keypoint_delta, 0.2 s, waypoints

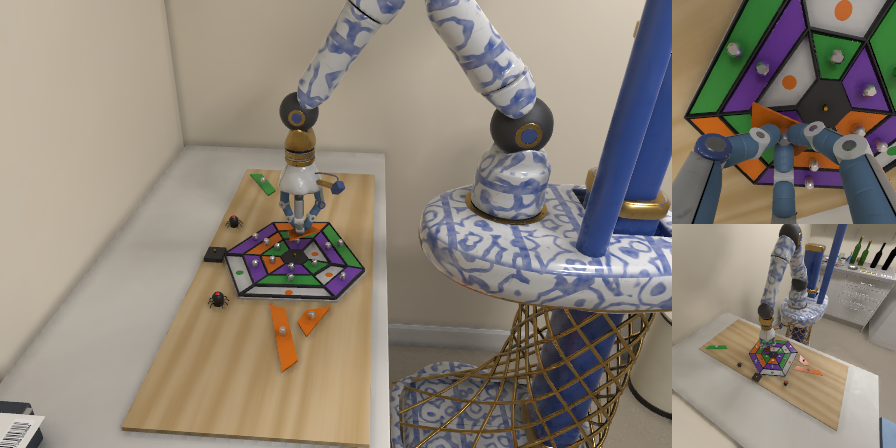R -64 603 1001, 0 100 1, -88 1 -48, 7, tips 0 -12 146, 11 6 146, -9 5 146. Base. Camera 675, 1 51 86, 100 -2 0

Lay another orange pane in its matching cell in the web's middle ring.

R532504449493500498510500498t500508496i489493494m511494494 B500500500
